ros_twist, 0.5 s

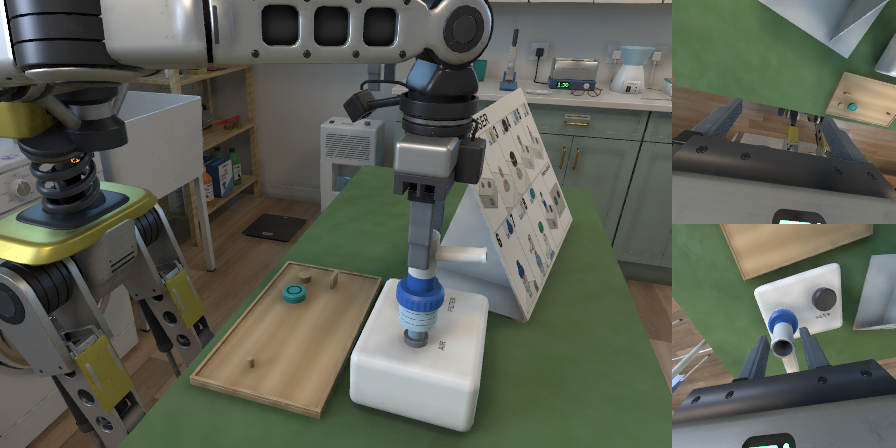R 591 -157 1020, 0 0 -100, 7 100 0, 43. L 441 268 1118, 0 0 -100, 0 -100 0, 110. Camera 638 -601 1251, -28 86 -43, 95 31 1

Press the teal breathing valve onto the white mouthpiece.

right_twist: {linear: {x: -0.032, y: 0.019, z: 0.089}, angular: {x: 0.00, y: 0.00, z: -0.10}}
right_gripper: {position: 0.043}
left_twist: {linear: {x: 0.000, y: 0.000, z: 0.000}, angular: {x: 0.00, y: 0.00, z: 0.00}}
left_gripper: {position: 0.110}
